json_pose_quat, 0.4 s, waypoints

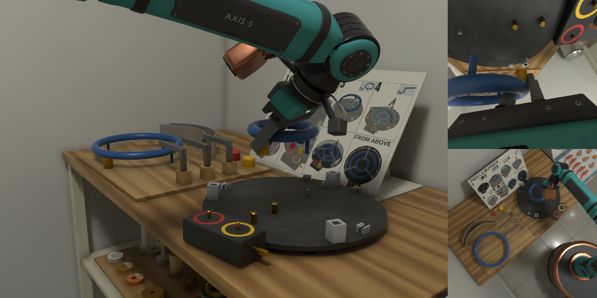R 702 129 150, -34 55 -76, -85 -53 -1, 24. Camera 349 -535 327, 37 89 -25, 92 -39 0
{"arm": {"position": [0.702, 0.129, 0.150], "rotation": [0.171, -0.823, 0.452, 0.299], "gripper": 0.024}}

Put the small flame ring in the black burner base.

{"arm": {"position": [0.713, 0.098, 0.082], "rotation": [0.155, -0.838, 0.426, 0.303], "gripper": 0.000}}
